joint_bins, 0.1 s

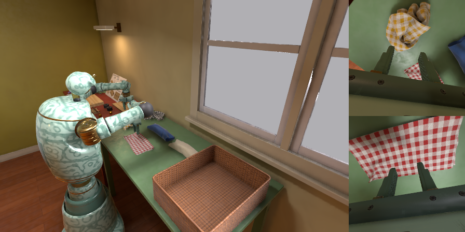R joints 111 8 -107 96 -107 88 62, 441 14 103, 0 -2 -100, -4 -100 2, 41. L joints 104 54 -88 98 132 -117 -57, 513 302 176, 0 0 -100, 65 -76 0, 49. Torso joints 281. Base. Camera -78 -1149 819, 55 72 -43, 80 -61 0

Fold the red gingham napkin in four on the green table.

125 127 126 127 126 126 129 94 128 128 128 128 128 128 128 114 128 128 128 128
